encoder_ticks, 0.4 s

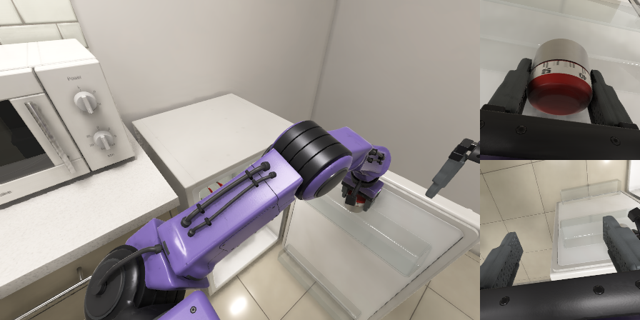R joints 136 4 69 62 94 124 -170, 492 9 537, 0 0 -100, 0 100 0, 94. L joints 122 -11 -7 64 27 -47 10, 695 198 245, 31 0 -95, 0 100 0, 64. Torso joints 562. Camera 104 68 779, 49 62 -62, 79 -62 0
3597,2095,2835,2750,3122,3456,112,94,3434,1923,1964,2773,2359,1509,2162,64,562

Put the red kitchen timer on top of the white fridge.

3599,2094,2835,2749,3122,3458,111,94,3509,1929,1951,2815,2389,1466,2148,57,561
